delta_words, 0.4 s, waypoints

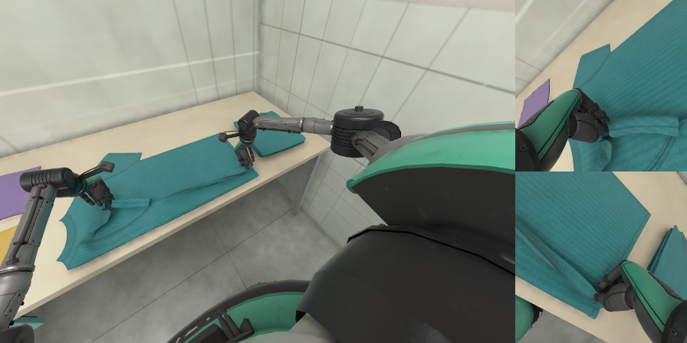R -34 543 515, 27 89 -37, -51 46 73, 0, tips 15 41 124, 22 53 126, 3 49 125, -13 47 121, -28 49 110. L -502 524 324, 7 99 -10, 56 -12 -82, 0, tips 15 -37 125, 22 -50 126, 4 -49 125, -12 -47 122, -27 -49 110. Base. Head -34 46. Camera 1382, 2 74 67, 100 -3 0

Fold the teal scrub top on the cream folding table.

R left 2 down 4 away 2 tipnear 1 tipright 1t505534481i497477489m502492495r500500500l500500500 L left 8 down 25 away 9 ccw 1t505464482i497522489m501509495l500500500 B500500500
